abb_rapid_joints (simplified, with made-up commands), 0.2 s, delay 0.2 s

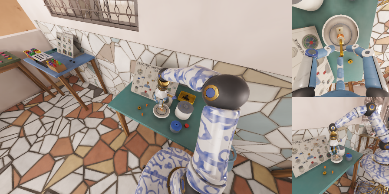R joints -8 30 28 96 -15 59 -93, 475 225 952, -2 0 -100, -68 73 1, 34, tips 0 -25 146, 22 13 146, -21 12 146. Torso joints 506. Base. Camera 13 176 1528, 63 22 -75, 33 -94 0
MoveAbsJ [-7.7,29.5,27.6,95.9,-15.0,59.3,-92.6], v10, fine, tool0;
g_MoveTo 33.7;
Set_thumb [0.0,-24.7,146.4];
Set_index [21.6,12.9,146.4];
Set_middle [-21.4,12.4,146.4];
Set_torso [505.7];
Set_base [0.0,0.0,0.0];

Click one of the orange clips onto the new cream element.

MoveAbsJ [-18.5,40.7,24.1,83.0,-17.3,60.8,-77.8], v300, fine, tool0;
g_MoveTo 34.2;
Set_thumb [0.0,-23.9,146.3];
Set_index [21.3,12.9,146.3];
Set_middle [-20.8,11.9,146.3];
